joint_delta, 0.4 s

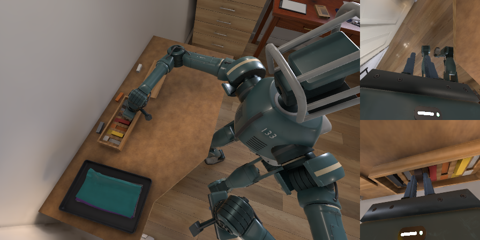R joints 79 50 -81 94 -121 88 82, 561 -316 45, 32 -26 -91, 62 79 -1, 17. L joints 115 58 -94 121 -70 98 -126, 360 222 181, 0 0 -100, -18 -98 0, 24. Torso joints 292. Base. Camera 491 174 808, -20 -44 -88, -94 33 5

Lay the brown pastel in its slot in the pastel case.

R496502500497498492492497 B500500500
